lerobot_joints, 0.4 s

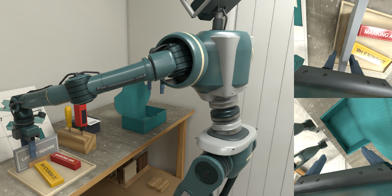R joints 73 34 -71 104 79 -102 -11, 442 -124 218, -1 0 -100, 98 -21 -1, 110. L joints 65 53 -75 40 85 -75 -95, 508 561 66, 0 0 -100, -98 -17 0, 40. Torso joints 440. Base. Camera -367 804 507, 66 -70 -27, -73 -69 0
{"right_j1.pos": 73.4, "right_j2.pos": 33.9, "right_j3.pos": -70.8, "right_j4.pos": 103.9, "right_j5.pos": 79.2, "right_j6.pos": -102.5, "right_j7.pos": -11.2, "right_grip.pos": 100, "left_j1.pos": 64.5, "left_j2.pos": 53.4, "left_j3.pos": -75.1, "left_j4.pos": 39.7, "left_j5.pos": 84.8, "left_j6.pos": -74.7, "left_j7.pos": -95.0, "left_grip.pos": 36, "t1.pos": 440.4, "forward.pos": 0.0, "left.pos": 0.0, "turn_left.pos": 0.0}

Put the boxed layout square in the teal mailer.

{"right_j1.pos": 73.3, "right_j2.pos": 34.0, "right_j3.pos": -70.8, "right_j4.pos": 103.9, "right_j5.pos": 79.2, "right_j6.pos": -102.5, "right_j7.pos": -11.3, "right_grip.pos": 100, "left_j1.pos": 64.5, "left_j2.pos": 53.3, "left_j3.pos": -75.1, "left_j4.pos": 39.6, "left_j5.pos": 84.8, "left_j6.pos": -74.7, "left_j7.pos": -95.1, "left_grip.pos": 0, "t1.pos": 440.4, "forward.pos": 0.1, "left.pos": 0.0, "turn_left.pos": 0.0}
